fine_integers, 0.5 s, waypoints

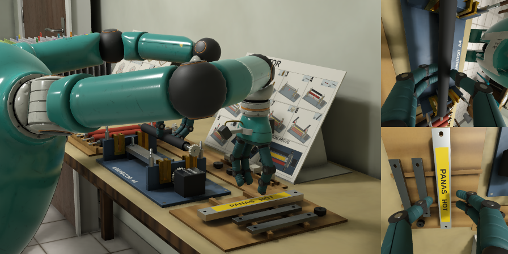R 469 -345 872, 0 0 -100, 0 100 0, 44, tips 0 -32 146, 12 30 147, -12 30 147. L 448 7 899, -50 1 -86, -86 0 50, 19, tips 0 17 145, 12 -18 146, -12 -18 146. Base. Camera -274 -1378 1308, 48 84 -24, 87 -50 0
46890,-34460,87246,-42,-31388,-48,4441,0,-3158,14602,1152,3013,14676,-1151,2973,14664,44768,698,89935,19252,-19329,-5321,1852,0,1739,14504,1151,-1824,14578,-1151,-1821,14636,0,0,0

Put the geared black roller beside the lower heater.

46849,-34487,87256,118,-31391,-51,4434,0,-3165,14597,1152,2939,14670,-1152,2938,14657,44867,872,89135,19256,-19326,-5323,353,0,438,14004,1151,-811,14193,-1151,-609,14148,-4,21,1
